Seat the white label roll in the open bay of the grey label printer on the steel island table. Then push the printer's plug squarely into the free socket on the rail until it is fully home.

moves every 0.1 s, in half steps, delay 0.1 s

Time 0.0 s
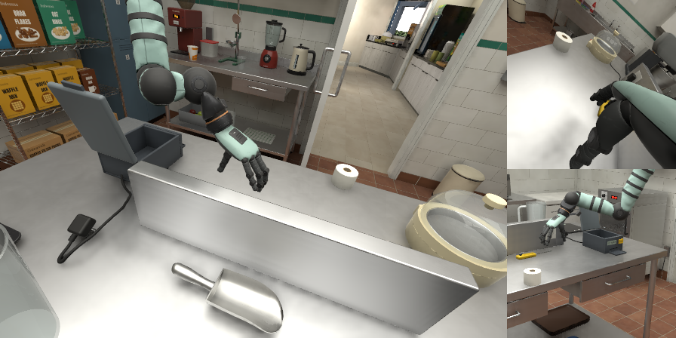C535 R503590371500600500594500467096t515488623i526605624m505606625r484606622l460602603e433554427

hold
B500505500
B500519500
B500534500
B500542500
B500539500
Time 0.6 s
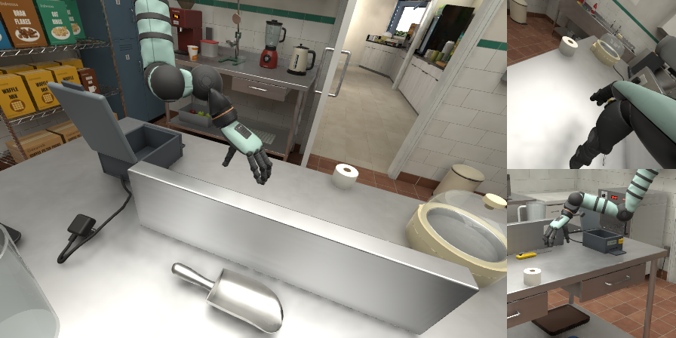C535 R507590383500600500594500467096t515488623i526605624m505606625r484606622l460602603e437554439

B500528500
hold
hold
hold
hold
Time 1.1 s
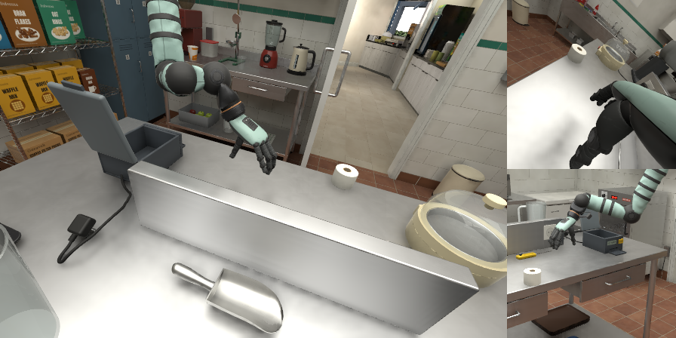C535 R509590389500600500594500467096t515488623i526605624m505606625r484606622l460602603e439554446

hold
hold
R504500501
R527498506498500500500t500503501i500497501m500496500r500496500l501497501
R555496511496500501500t500510503i500495502m500497501
R580496517494500501500t500501500i500499500m500499500r500499500l500501500
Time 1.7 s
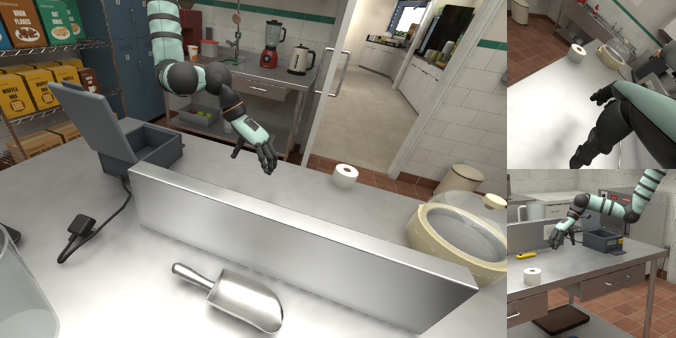C535 R511590390500600499594500467096t515488623i526605625m505606625r484605622l460601604e440554446

R596494517494500501500t500503501i500499501m500499500r500499500l500500501
R602492518494498501500t500497499l500498502
R605486515492498501500r500499500l500498501
R605486515492498501500
R605484513494498501500
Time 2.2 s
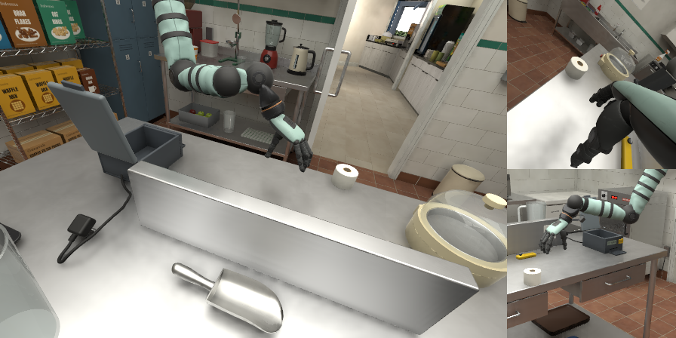C535 R537588394498600494595500468095t515492624i526601626m505603625r484602622l461598605e451553449

R605484513494500501500
R607486515492500501500
R604488521489500502500
R604490522489500502500
R599498526489502502500
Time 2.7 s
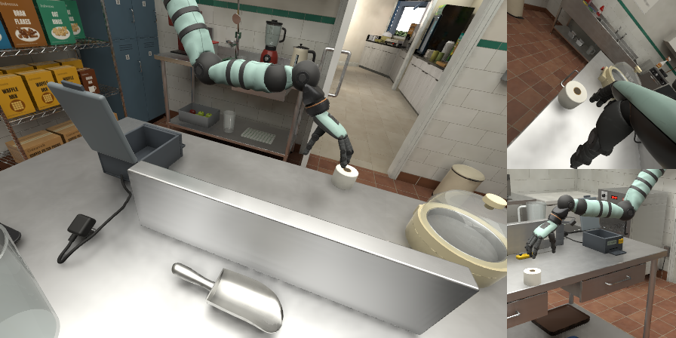C535 R570584399495599488595501468096t515491624i526602625m505603625r484602622l461599605e476541451

R589502524489502502500
R566508521489502502500
R543510513
R521512507496500499500
R508506499
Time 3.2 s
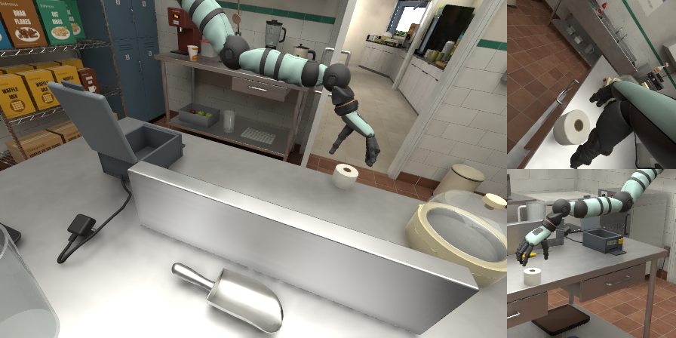C535 R588586404493598481594501467096t515491624i526602625m505603625r484602622l461599605e490531453

R502504500
hold
R500500500
hold
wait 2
R500520500t500505501i500496500m500497500r500497500
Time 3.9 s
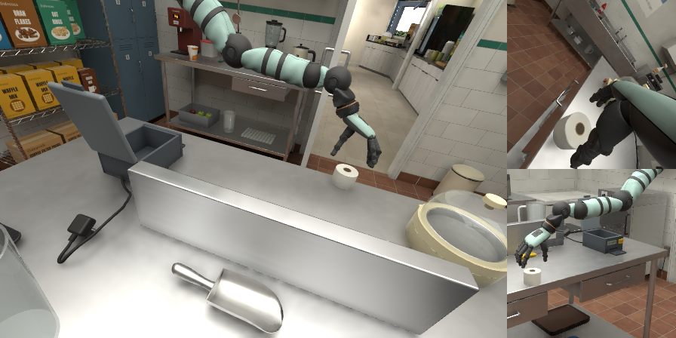C535 R588587403493598480594500467096t515491624i526602625m505603625r484602622l461599605e490530453

R500542498i500495500m500495500r500495500
R498552498
R500552498t500505501m500499500l501497501
R500546500t500514501i500494501m500498500l501497502
R500532500t500499500i500500501m500500499l500502499
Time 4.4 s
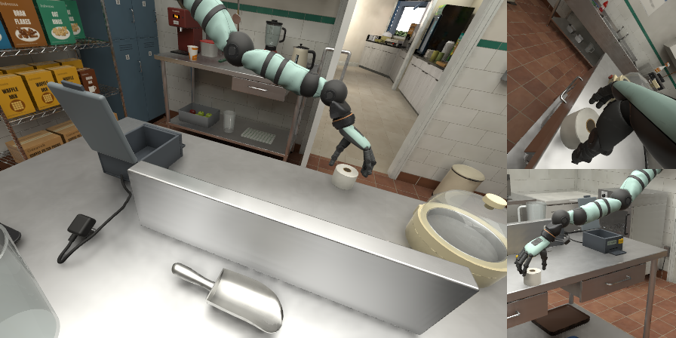C535 R588599403493598480594500467085t515497625i525597625m505598625r485598622l461597605e493527452

R500516500t500504501i500497501m500497500l500501500
Rt500493498i500503499m500499500l500498501
Rt500496499m500500501
Rm500501500
Rt500499500i500499500m500498500r500498500l500501500
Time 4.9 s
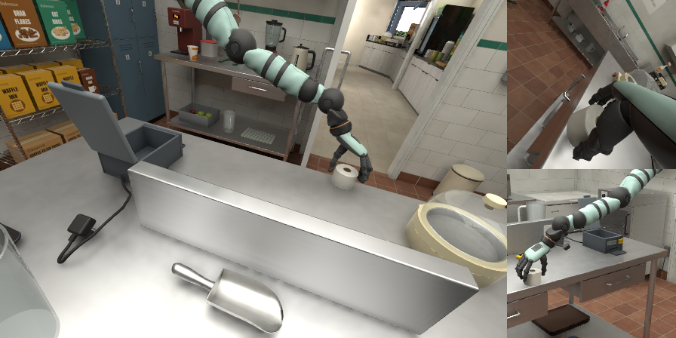C535 R588602403493598480594500467084t515497625i525596625m505597626r485598622l462596606e493527452

Rt500505500i500495500m500494500r500495500l500498501
Rt500508500i499492500m500491500r501492500l501495502
Rt500510500i499490500m500490500r501490500l502492503
Rt500508500i500495500m500495500r500495500l502491502
Rt500503500i500496500m500501500r500495500
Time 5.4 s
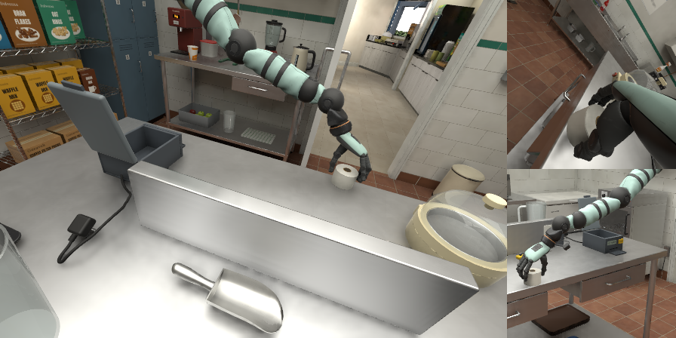C535 R588602403493598480594500467067t515505625i524587625m505588625r486588622l463590609e493527452

Ri500499500m500499500r500495500l501494500
Rt500507500i500496500m500496499
Rt501515499i500493500m500494499
Rt501516499i500493500r500498500
Rt501517499i499492500m500492500l500499500
Rt500517499i499491500m500491500r500497500l501497500
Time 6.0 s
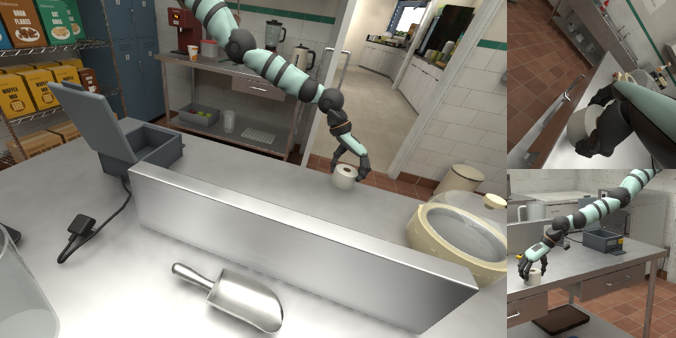C535 R588602403493598480594500467062t515508625i524583626m505587626r486584622l465580609e493527452

Ri499491499
hold
Rm500492499
R498496500
R496478497500502502500t501516499i500493500
R486458496499506504500
R458456495499516506500i500494500m500493499
R424468496501524508500
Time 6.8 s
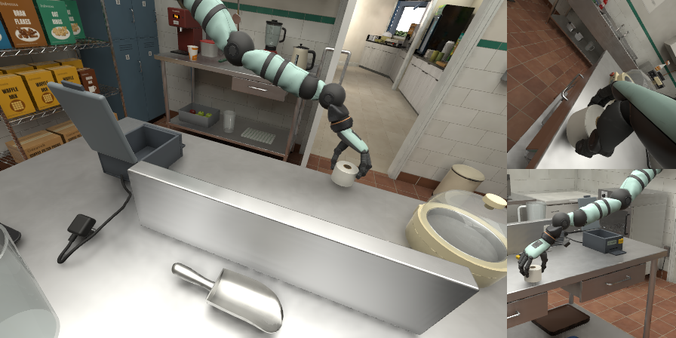C535 R587597403492598480594501465062t515508625i524583626m505587626r486583622l465579609e491529453

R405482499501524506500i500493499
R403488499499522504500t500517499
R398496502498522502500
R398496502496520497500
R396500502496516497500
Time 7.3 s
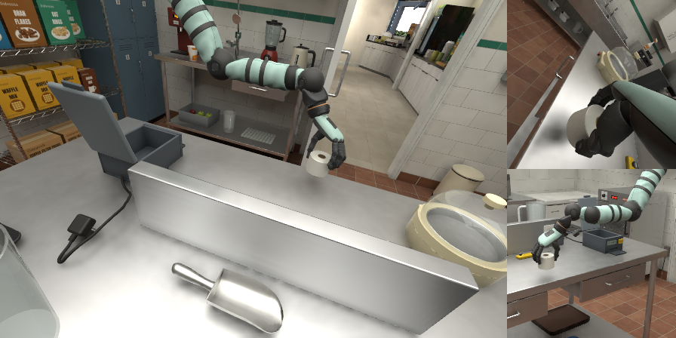C535 R562591402485597483584503446062t515508625i524582625m505587626r486583622l465579609e476545461

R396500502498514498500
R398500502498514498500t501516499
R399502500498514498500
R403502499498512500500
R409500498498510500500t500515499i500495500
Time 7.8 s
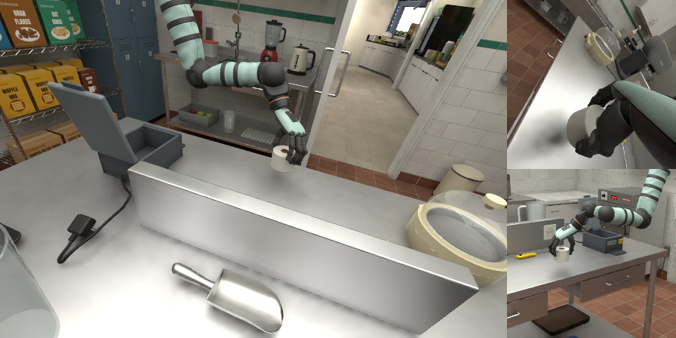C535 R531591403487598483575498434053t516513625i523578625m505584625r486584622l465579609e453557469

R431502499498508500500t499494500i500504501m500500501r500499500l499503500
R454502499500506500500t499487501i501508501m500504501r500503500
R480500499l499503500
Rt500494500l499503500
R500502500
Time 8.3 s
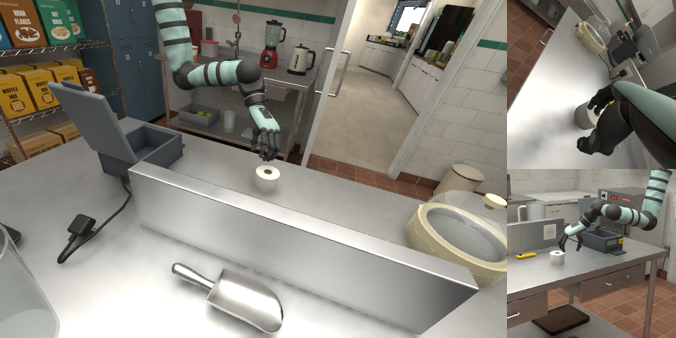C535 R517591403488598483571497430057t515511625i524583626m505583626r486583622l465582609e445559471

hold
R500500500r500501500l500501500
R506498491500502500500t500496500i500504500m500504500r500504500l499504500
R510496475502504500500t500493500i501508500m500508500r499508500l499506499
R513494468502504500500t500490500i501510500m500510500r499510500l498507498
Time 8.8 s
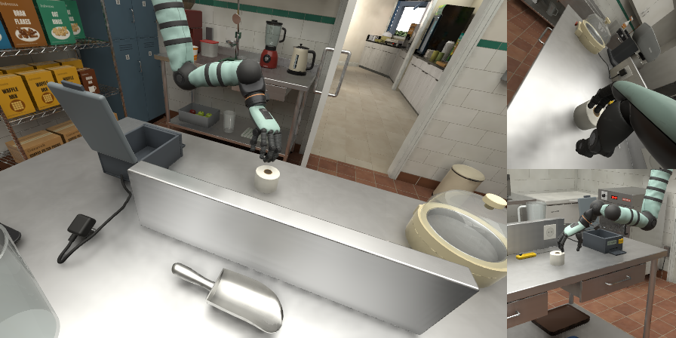C535 R518591402487598484571498429063t515507625i524586626m505586626r486586622l463587609e446559471

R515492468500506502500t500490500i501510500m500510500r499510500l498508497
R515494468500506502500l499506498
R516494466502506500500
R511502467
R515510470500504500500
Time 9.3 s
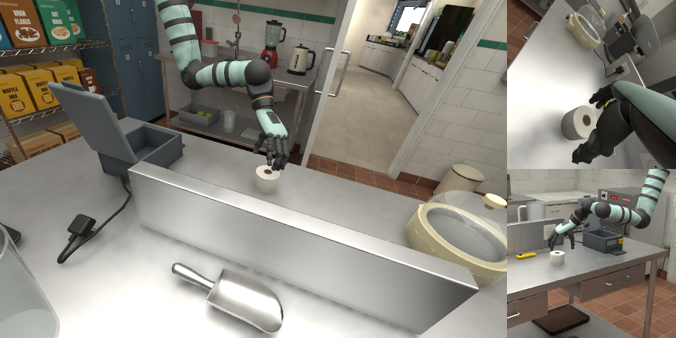C535 R522589393485598486567499426086t515496625i525598626m505597626r485598622l462596606e454556465

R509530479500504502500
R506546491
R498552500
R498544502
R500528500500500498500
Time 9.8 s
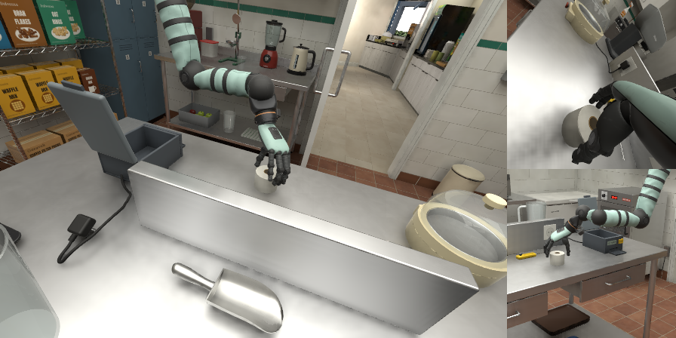C535 R523599389484598486565500424087t515496625i525598626m505598626r485598622l462596606e453556464

R500512500
hold
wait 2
Rt500503500i500497500m500497500r500497500l501497501
Rt500507500i499494500m500493500r501493500l501494502
Rt500510500i499491500m500490500r501490500l502492503
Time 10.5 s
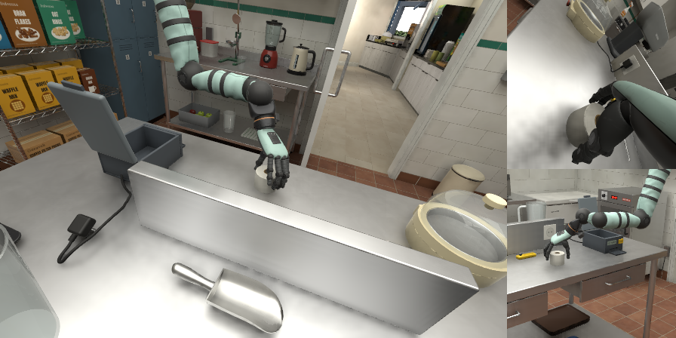C535 R524602389484598486565500424085t515497625i525597626m505597626r485597622l462595607e452556464

Rt500511500i499490500m500489500r501489500l502492502
Rt501500500i500501500m500500499r500495500l501496501
Rt500507500i500499500m500499499r500497500l501498500
Rt501516499i500495500m500496499
Rt501524499i499489500m500494500
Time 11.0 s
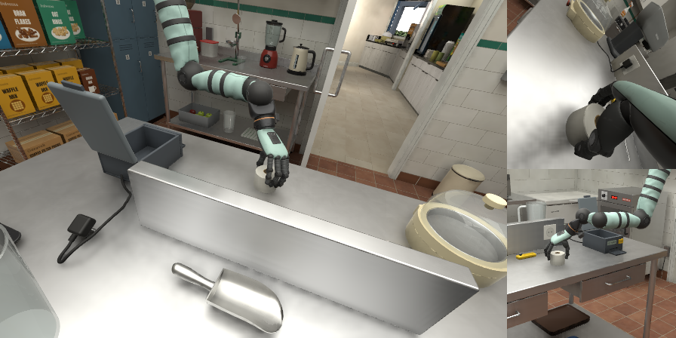C535 R524602389484598487565500424068t515506625i524589626m505590625r486586622l464586609e452556464

Rt501520499m500492500
Rt501522497i499487499m500488499r500497500l501497500
Rt501521497m500487499
hold
Ri499489500m500489499r500497500l500499500
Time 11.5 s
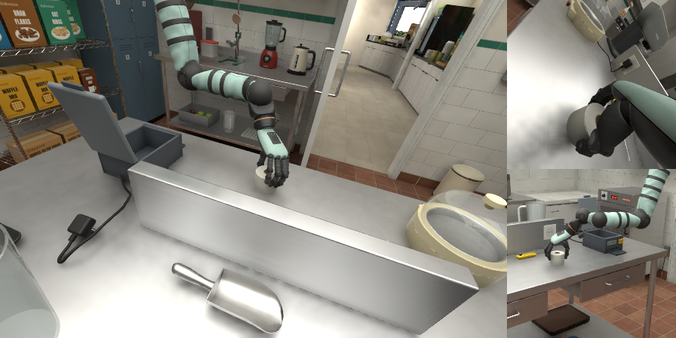C535 R524602389484598487565500424064t515509625i524586626m505589625r486584622l464583609e452556464

R500494500e500494500
R500480500e500480500
R500464500e502466500
R502452500e504458499
R502448500e504456499
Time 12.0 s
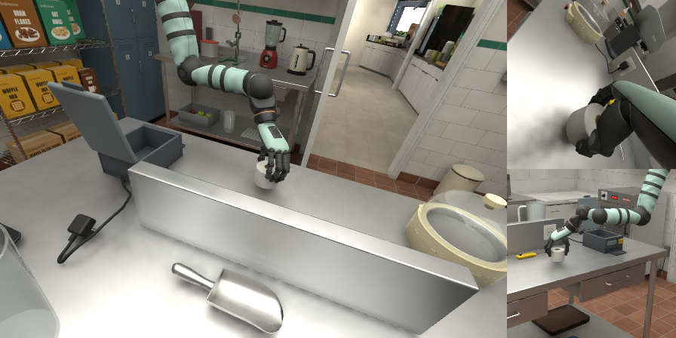C535 R523596389484598487565500424064t515509625i524586626m505589625r486584622l465582609e452552464

R500454500e502458498
R500460500e502460500
R500460500e502460500
R500466500e498460500
R500482500e496470501
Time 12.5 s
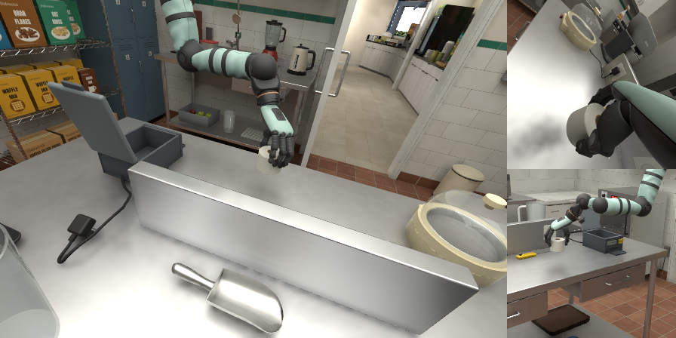C535 R524584389485598486565500424064t515509625i524586626m505589625r486584622l465582609e452541464

hold
hold
hold
hold
R473494504496502501500
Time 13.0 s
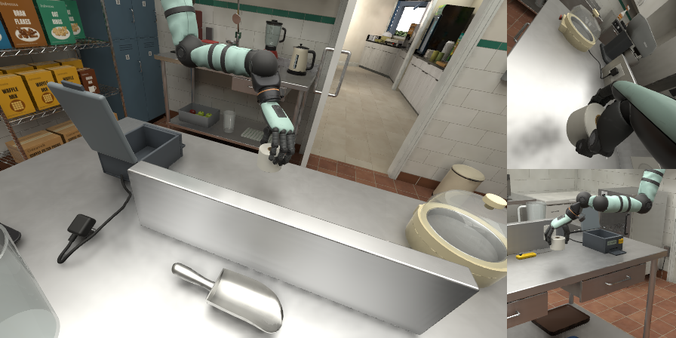C535 R524583389484598487565500424064t515509625i524586626m505589625r486584622l465582609e452537464

R442490509493504505500
R415488515491506507500
R403482511487508506500
R393484511487512506500
R394484507489514504500
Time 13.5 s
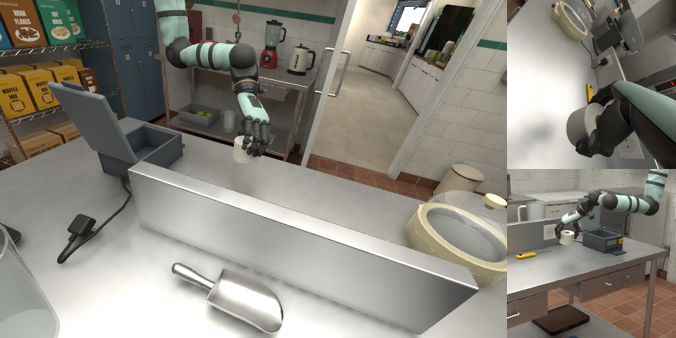C535 R500578392479595478560495420064t515509625i524586626m505589625r486584622l465582609e438541472

R394482504490516500500
R392482501490520498500
R391486501494524499500
R392486501496526497500
R392488503499528496500
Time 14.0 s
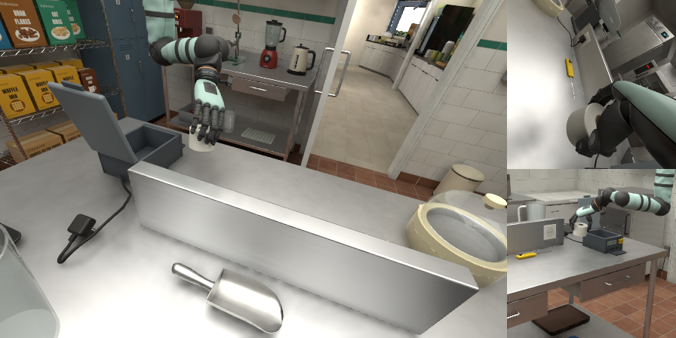C535 R473574392476594476545488411064t515509625i524586626m505589625r486584622l465582609e424542480

R392492507503532494500
R393498509507532493500
R394502516509532493500
R398506520513532494500
R407512522515528494500
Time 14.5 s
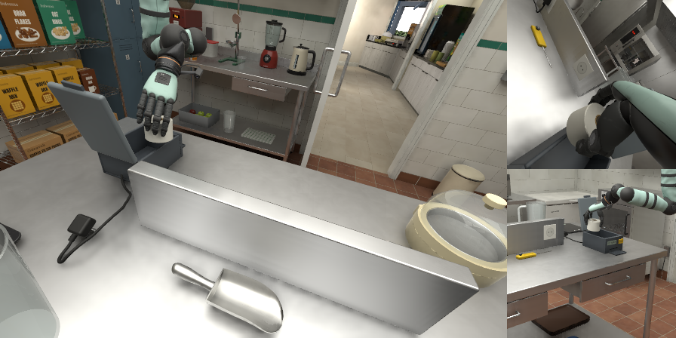C535 R443573396477597488516492402064t515509625i524586626m505589625r486584622l465582609e415541489

R430516517511520498500
R455516513508514499500
R479512507t502523497
R491508503502502500500
hold
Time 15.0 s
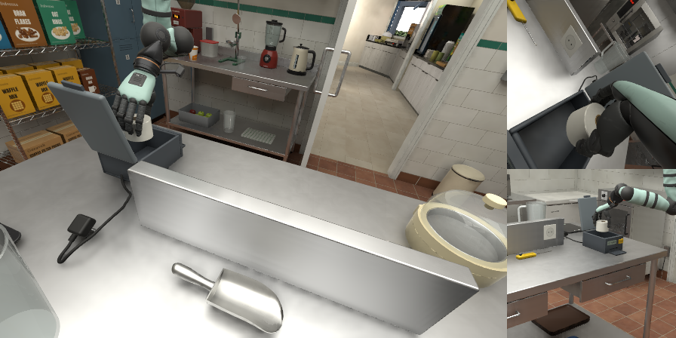C535 R429577401479598500501500400064t515509625i524586626m505589625r486584622l465582609e415540494

hold
hold
hold
R501524496
R501552494
R500570498
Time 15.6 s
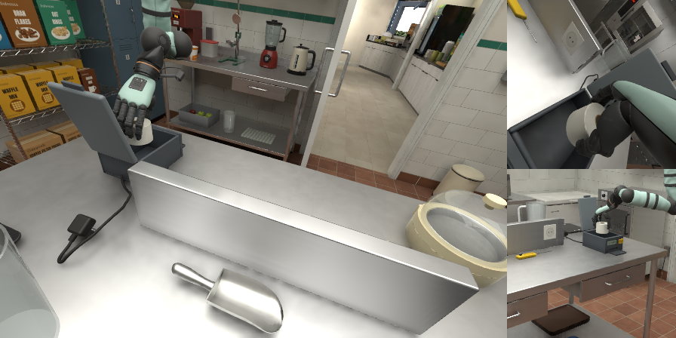C535 R429583400479598500501500400064t516509625i524586626m505589625r486584622l465582609e414540497

R502578498
R504568503
R504548503
R500532500
R500520500
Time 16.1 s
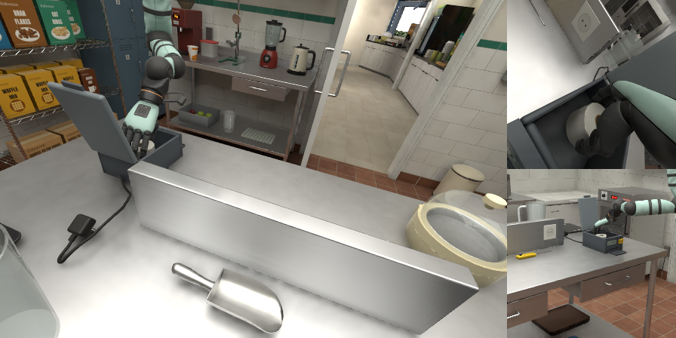C535 R429599400479598500501500400064t516509625i524586626m505589625r486584622l465582609e414538502

R500510500
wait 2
Rt501517499i500492500m500492499
Rt500506500i500497500m500497500r500499500
Rt500499500i500501500m500501500r500501500
Rl500501500
Ri500501500m500501500r500502500l500502500
Rt500499500i500501500m500501500
Rt500497500i500503500m500503500r500503500l499502500
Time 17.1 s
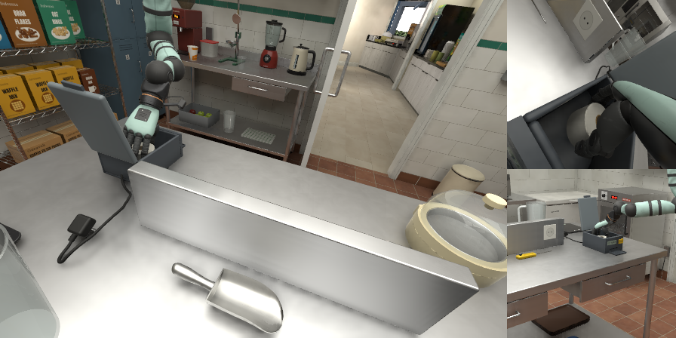C535 R429600400479598500501500400068t515506624i524588626m505591625r486585622l464584609e414538502

Rt500491500i501507500m500507500r499508500l499504500
Ri501508500r499510500l498507499
Rt500495500i500505500m500503500
Ri500501500l499505498
Rm500498500l499503499
hold
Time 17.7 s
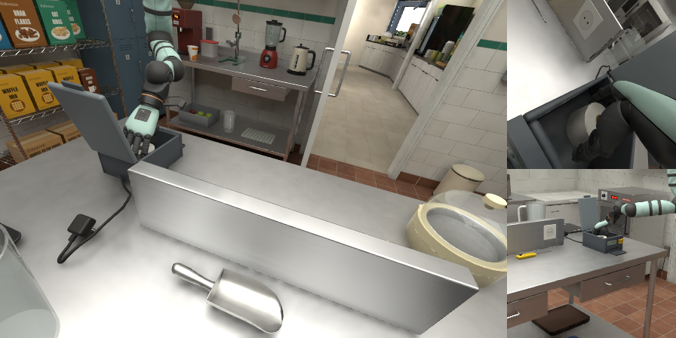C535 R429600400479598500501500400083t515498625i525595626m505597625r485595622l463592608e414538502

Rm500499500
hold
R500496500
R500474500
R502448500
R509426495496502499500
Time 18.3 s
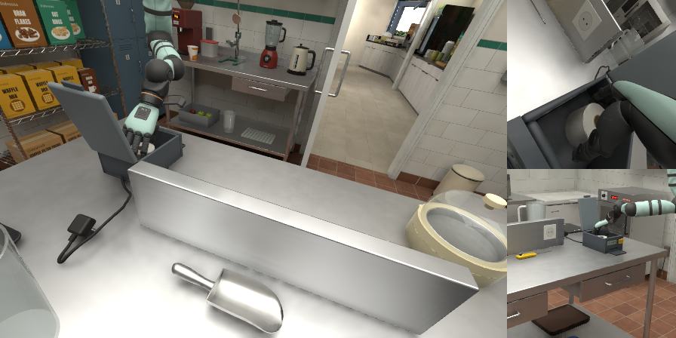C535 R429598400479598500501500400082t515498625i525595626m505595625r485596622l462594607e414538502

R520418489490504498500
R544426477481506493500
R566442464476510488500
R574454455478512484500
R575460447481512481500
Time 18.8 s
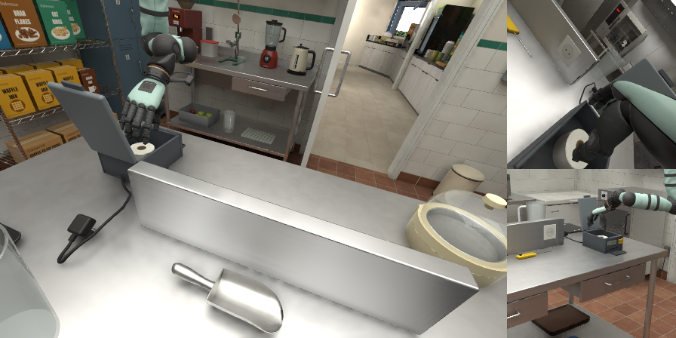C535 R439578394484598487496486401082t515498625i525595626m505595625r485596622l462594607e413540493

R572464439485514479500
R568466432489514478500
R561466425494516477500
R549468419500518476500
R541468409504518474500
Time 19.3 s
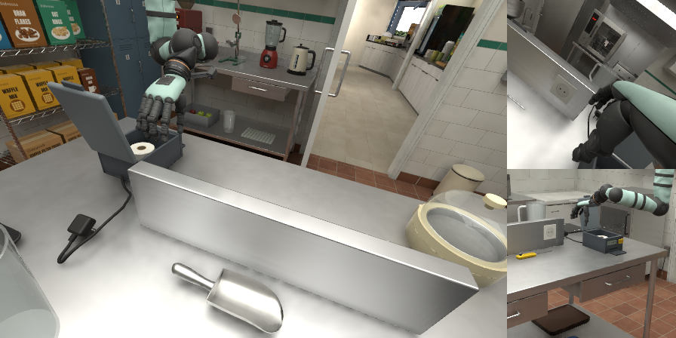C535 R460567374503597475476477406082t515498625i525595626m505595625r485596622l462594607e432541472

R527472407506520475500
R511476407510522475500
R498482409512524476500
R483488412514524478500
R472496421517524480500
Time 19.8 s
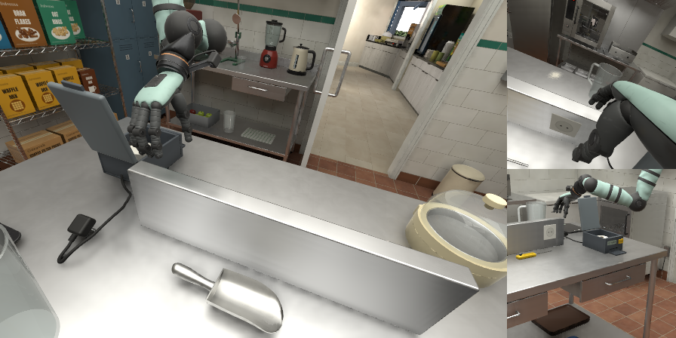C535 R465561348522596481453494412082t515498625i525595626m505595625r485596622l462594607e445534447

R461500427517526482500
R453506436517526484500
R448512445519526485500
R442516454519528485500
R441522464518528487500
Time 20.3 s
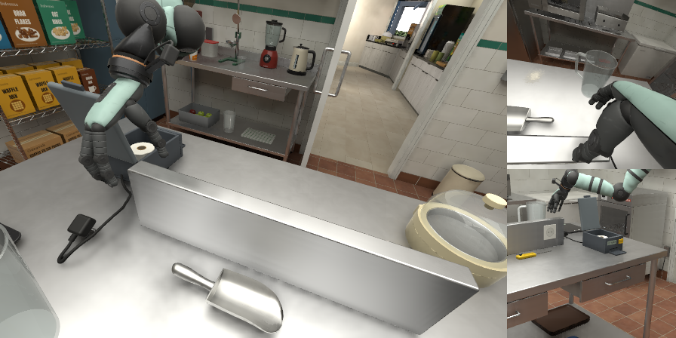C535 R453562330535593491433518428082t515498625i525595626m505595625r485596622l462594607e444524426

R439528474520528489500
R437530486520528489500
R436532496518528491500
R436538506518530491500
R441540515518530491500
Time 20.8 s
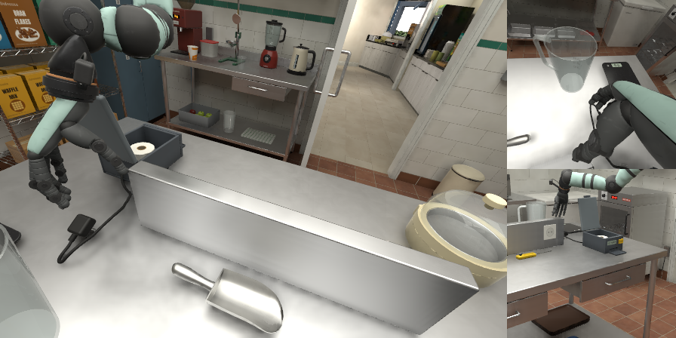C535 R438570326543590497421536451082t515498625i525595626m505595625r485596622l462594607e439518418

R443542525518528491500
R448542532518526491500
R457536532513524492500
R470528526509518493500
R481518517507510497500
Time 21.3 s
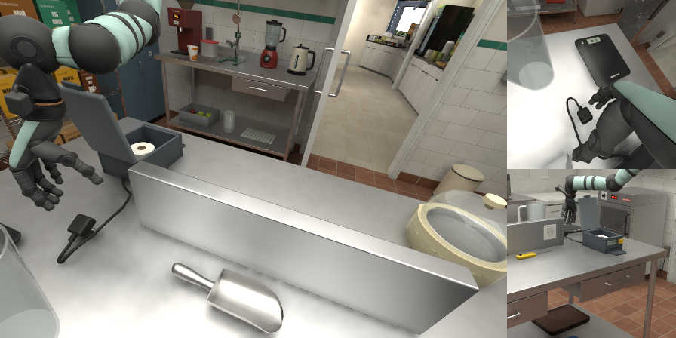C535 R422581334551586498416550482082t515498625i525595626m505595625r485596622l462594607e430518416

R488510510504506499500
hold
hold
hold
hold
